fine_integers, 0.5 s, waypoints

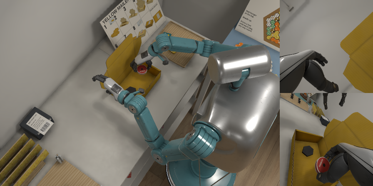R 541 -51 915, 0 -1 -100, 74 68 0, 49, tips 15 13 124, 22 78 125, 4 77 125. L 596 202 1049, 71 0 -71, -71 0 -71, 73, tips 15 -3 124, 21 -91 126, 4 -91 125. Base. Camera 42 718 2365, 26 -39 -88, -82 -57 1
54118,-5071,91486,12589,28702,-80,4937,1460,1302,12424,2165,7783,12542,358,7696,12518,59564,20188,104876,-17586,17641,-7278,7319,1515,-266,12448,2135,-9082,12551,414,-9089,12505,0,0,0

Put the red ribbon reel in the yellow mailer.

53990,-2973,91478,12091,28975,26,3449,1603,2622,12269,2112,6838,12430,458,7296,12418,59562,20168,104878,-17580,17650,-7288,7297,1521,-261,12448,2130,-9104,12549,420,-9121,12504,-27,16,0
